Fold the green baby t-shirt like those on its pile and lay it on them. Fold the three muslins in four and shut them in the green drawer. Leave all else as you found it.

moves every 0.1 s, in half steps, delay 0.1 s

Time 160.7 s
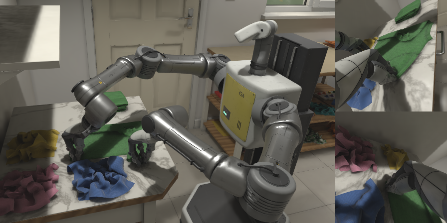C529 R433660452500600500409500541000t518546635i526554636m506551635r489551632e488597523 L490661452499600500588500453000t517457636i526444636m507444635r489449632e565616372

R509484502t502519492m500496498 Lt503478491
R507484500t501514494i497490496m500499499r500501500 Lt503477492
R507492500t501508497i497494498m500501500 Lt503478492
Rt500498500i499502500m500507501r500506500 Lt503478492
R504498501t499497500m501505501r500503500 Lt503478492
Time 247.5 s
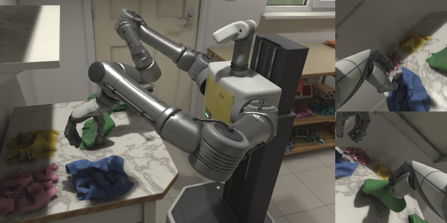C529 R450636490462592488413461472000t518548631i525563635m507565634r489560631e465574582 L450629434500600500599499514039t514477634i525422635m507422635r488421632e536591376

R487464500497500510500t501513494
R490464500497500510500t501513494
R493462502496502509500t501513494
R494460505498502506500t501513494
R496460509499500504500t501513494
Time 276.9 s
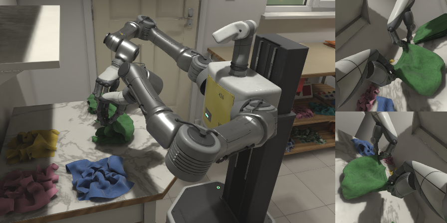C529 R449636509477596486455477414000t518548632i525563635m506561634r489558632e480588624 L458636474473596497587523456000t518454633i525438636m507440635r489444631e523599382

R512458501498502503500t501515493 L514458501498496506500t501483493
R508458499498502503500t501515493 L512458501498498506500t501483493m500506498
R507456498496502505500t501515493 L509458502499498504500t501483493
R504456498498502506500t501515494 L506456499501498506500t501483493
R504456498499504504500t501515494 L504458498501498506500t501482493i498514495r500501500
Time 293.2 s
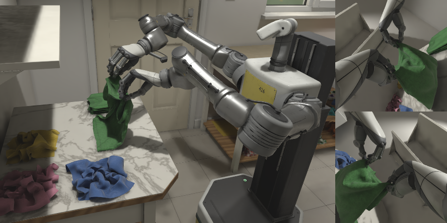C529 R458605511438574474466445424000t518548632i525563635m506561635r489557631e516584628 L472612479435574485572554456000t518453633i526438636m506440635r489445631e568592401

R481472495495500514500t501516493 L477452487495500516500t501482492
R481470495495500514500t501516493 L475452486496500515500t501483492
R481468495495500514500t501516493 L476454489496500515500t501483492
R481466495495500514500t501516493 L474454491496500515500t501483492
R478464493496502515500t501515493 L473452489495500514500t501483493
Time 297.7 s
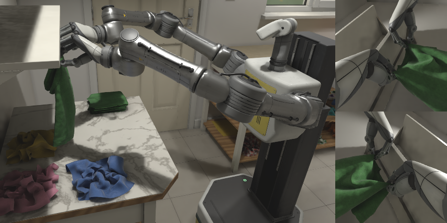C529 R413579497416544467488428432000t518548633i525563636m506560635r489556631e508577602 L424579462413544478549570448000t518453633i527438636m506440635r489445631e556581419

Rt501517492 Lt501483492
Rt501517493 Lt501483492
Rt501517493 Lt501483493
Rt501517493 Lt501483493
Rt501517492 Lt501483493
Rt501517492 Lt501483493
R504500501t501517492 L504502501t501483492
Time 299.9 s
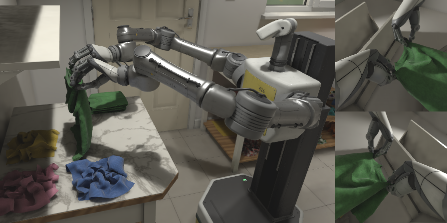C529 R425601502417546468487428431000t518548632i525563636m506560635r489556631e505598616 L437601466421558481559565452000t518453633i527438636m506440635r489445631e561588409

R531530509500500497500t501517493 L531532509t501483492
R531530509t501517492 L531530509501500496500t501483492
R533530510501500498500t501517492 L533530510t501483493
R533530510501500498500t501517492 L533528510501500496500t501483493
R533528510501500498500t501517492 L534528508t501483493
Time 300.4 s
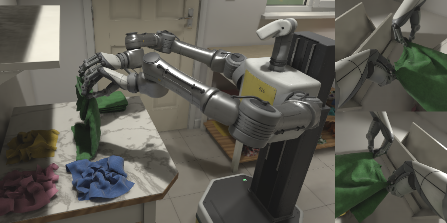C529 R433609505418548468485429431000t518548633i525563636m506560635r489556631e506604622 L445609468423561481561563452000t518453633i526438636m506440635r489445631e563592405

R533530510501500496500t501517493 L534528508501500496500t501483493
R533528510t501517493 L533530510t501483492
R533528510501500498500t501517493 L533528510501500496500t501483492
R534528508501500498500t501517492e506508512 L533528510t501483492
R534528508t501517492e506508512 L536528510501500496500t501483493
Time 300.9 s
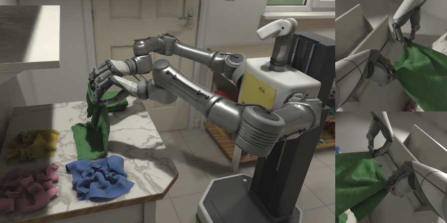C529 R441617508419550468484430431000t518548633i525563636m506560635r489556631e508609626 L453617471425563482563562453000t518453633i526438636m506440635r489445631e565595402

R536526510501500498500t501517492e506514515 L536526510t501483493
R534526511501500498500t501517493 L534524508502500497500t501483493
R534528511501500496500t501517493 L534528511t501483493
R534528508t501517493 L534528511501500496500t501483493
R534526508501500498500t501517492 L534526511t501483492
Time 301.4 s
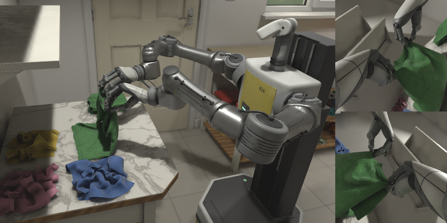C529 R450625510420551469483431430000t518548633i525563636m506560635r489556631e510612631 L462625473427566483565560454000t518453633i526438636m506440635r489445631e567599399

R536526510501500498500t501517492e506528512 L534526511t501483492
R536524510t501517492e504540511 L536526510501500498500t501483492
R534526511501500498500t501517492e506544512 L536526510t501483493e502510497
R534526511501500498500t501517493e509544512 L536524510500500497500t501483493e502508497
R537526511501500498500t501517493e508544509 L537524511500500497500t501483493
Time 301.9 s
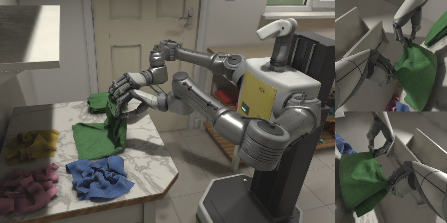C529 R459633513421553469481431430000t518548632i525563636m506560635r489556631e513622635 L471633476428567483566559454000t518453633i526438636m506440635r489445631e569602397

R537524511501500498500t501517493e510548507 L537524511t501483493
R536524510500500497500t501517492e510546510 L537526511501500498500t501483492
R536524510500500497500t501517492e511546509 L537526511501500496500t501483492
R537524511501500498500t501517492e512546507 L536524512t501483492
R537522511501500498500t501517493e514546505 L536522512t501483493
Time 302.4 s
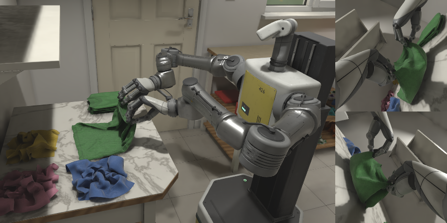C529 R467639516422555469480432430000t518548633i525563636m506560635r489556631e515631637 L479639479429569483567558454000t518453633i526438636m506440635r489445631e569605396

R537522511501500498500t501517493e515548504 L537524511501500498500t501483493
R537522511501500498500t501517493e515540504 L537522511t501483493
R537524511502500497500t501517492e515542507 L537522511t501483493
R537522511t501517492e516542505 L539522512t501483493
R539520512500500497500t501517492e520542507 L539522512t501483493
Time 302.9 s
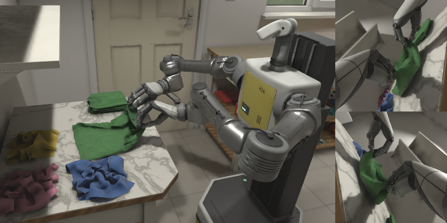C529 R477646519423557470479433429000t518548633i525563636m506560635r489556631e520644640 L489646482430570484568558455000t518453633i526438636m506440635r489445631e569610396

R538518509500500497500t501517492e518540503 L537518511t501483492
R534516508t501517493e516536502 L533516510t501483492
R525512507t501517493e513528503 L527514508t501483492
R518508503501500498500t501517493e509520502 L518508506t501483493
R510504503t501517492 L510502503t501483493
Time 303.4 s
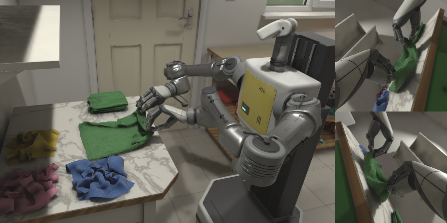C529 R485650521424558470478434429000t518548633i525563636m506560635r489556631e524651641 L497650484430570484568558455000t518453633i526438636m506441635r489445631e568613396

Rt501517492 Lt501483493
Rt501517492 Lt501483493
Rt501517493 Lt501483493
Rt501517493 Lt501483492
Rt501517493 Lt501483492
Rt501517492 Lt501483492
Rt501517492 Lt501483493
Rt501517492 Lt501483493
Rt501517493 Lt501483493
Rt501517493 Lt501483493
Rt501511496i498488496m501496499r500501500 Lt501488495i497511496m500504498r500499500
Rt499500500i499494498m501499500r500504500 Lt499499499i498505498m500501500r500495500
Rt498490501i499501499m501504500r500508500 L504498498t498509501i498498499m500495500r500492500
R504496501t499492501i499499499m500501500r500505500 Lt499508502i499501500m500498501r500494500
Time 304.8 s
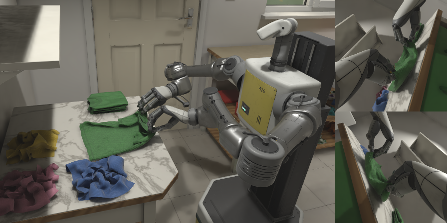C529 R486651522425559470477434428000t518546633i526562636m507560635r489558631e524652642 L498651485430570484568558454000t518454633i526438636m506440635r489442631e568613396

Rt498489501i499503500m500505500r500506500 L506498499t498511502i499496500m501494501r500494500
R505494504t499495501m500502501r500502500 L506496499t499505501i500498500m500498500r500497500
R505494504t499495500i500505500m500505500r500505500 L506494499t499505500i500495500m500495500r500494500
R505494504t500499500i500502500m500502500r500502500 L507494498t500499500i500499500m500500499r500499500
R505494504t499497500i500504500m500504500r500505500 L508496499t500502500i500497500m500497500r500497500
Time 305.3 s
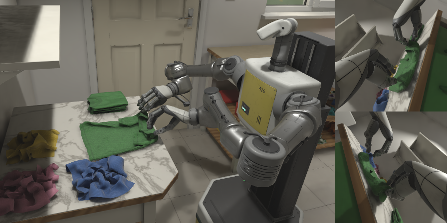C529 R486650523425559470477434428013t516535634i524565635m507565635r489565631e524652642 L498650485430570484568558454014t516465635i525435635m506435635r489434631e569613396

R506492505t500499500i500501500m500502500r500502500 L508494499t500501500i500499500m500499500r500499500
R508484506502500494500t499496500i500505500m500505500r500505500 L510486497502500494500t499505499i500495500m500495500r500495500
R508474509505500486500t500499500i500501500m500501500r500501500 L512474494504500488500t500501500i500499500m500499500r500499500
R509460512507500480500t499496500i500504500m500504500r500504500 L516460492505498484500t499503500i500497500m500497500r500497500
R510450513507500478500t500499500i500501500m500501500r500501500 L517452491506498482500
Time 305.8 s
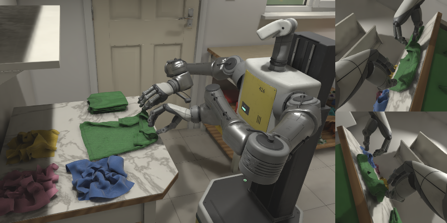C529 R488647524427562471474436427022t515532634i524570635m507570635r489571631e523647643 L501648484433573485570555455022t515468634i525431635m506430635r489430631e570609395

R507450510505502474500t499495500i500505500m500505500r500504500 L514454491507498480500t499505500i500495500m500495500r500495500
R500458503505504471500t499493500i500507500m500507500r500507500 L506458489510496480500t499507500i500492500m500492500r500493500
R488466496503508470500t499491500i500509500m500509500r500509500 L494464485514492478500t499509500i500491500m500491500r500491500
R476468492502510468500 L481468483517488478500
R463470486500512467500 L470472480519486479500
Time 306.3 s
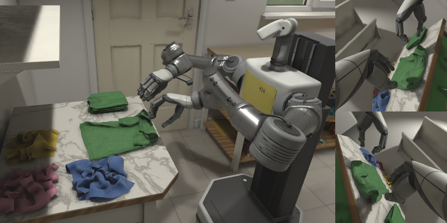C529 R488637526443579476458448426037t514524634i524577635m507578635r489578631e518631641 L503637481447584489581545462037t514475634i525423635m506422635r489422631e575598394

R452472484500512467500 L460474477517486481500
R440476479500512467500 L448478473517486481500
R431478475500510467500 L440480469517486481500
R429482474500510470500e467498442 L437484470516486482500
R435488476499510474500e471500443 L442488473514488485500
